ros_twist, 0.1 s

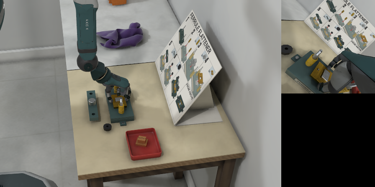R 537 54 41, 0 0 -100, 100 8 0, 31, tips 15 15 124, 15 76 125, 7 45 63. Base. Camera 470 -1228 1129, 9 77 -64, 99 -10 2

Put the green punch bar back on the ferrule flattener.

twist: {linear: {x: 0.000, y: 0.000, z: 0.000}, angular: {x: 0.00, y: 0.00, z: 0.00}}
gripper: {position: 0.016}
thumb: {thumb_x: -0.005, thumb_y: -0.172, thumb_z: 0.035}
index: {index_x: -0.018, index_y: 0.148, index_z: 0.034}
middle: {middle_x: 0.000, middle_y: 0.000, middle_z: 0.000}
cmd_vel: {linear: {x: 0.000, y: 0.000}, angular: {z: 0.00}}
